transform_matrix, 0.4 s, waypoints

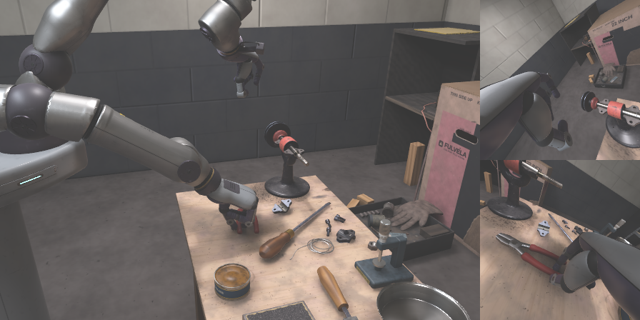R 440 416 18, -6 16 -98, 75 66 6, 0, tips 20 35 137, 23 59 138, 5 32 78, -11 28 70. L 303 618 286, -7 19 -98, 33 -92 -20, 24, tips 17 -19 117, 26 -83 116, 5 -36 99, -11 -31 88. Camera 970 -212 558, -59 70 -41, 76 64 -1
right matrix: -0.659 0.749 -0.064 0.440 0.734 0.659 0.161 0.416 0.163 0.059 -0.985 0.018; gripper: 0.000; thumb: 0.020 0.035 0.137; index: 0.023 0.059 0.138; middle: 0.005 0.032 0.078; ring: -0.011 0.028 0.070
left matrix: 0.941 0.333 -0.065 0.303 0.340 -0.920 0.193 0.618 0.005 -0.204 -0.979 0.286; gripper: 0.024; thumb: 0.017 -0.019 0.117; index: 0.026 -0.083 0.116; middle: 0.005 -0.036 0.099; ring: -0.011 -0.031 0.088

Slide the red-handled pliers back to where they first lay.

right matrix: -0.659 0.749 -0.063 0.440 0.734 0.660 0.161 0.416 0.162 0.060 -0.985 0.018; gripper: 0.003; thumb: 0.020 0.028 0.137; index: 0.024 0.068 0.138; middle: 0.005 0.032 0.081; ring: -0.011 0.028 0.073
left index: 0.026 -0.084 0.116; middle: 0.005 -0.036 0.098; ring: -0.011 -0.031 0.087
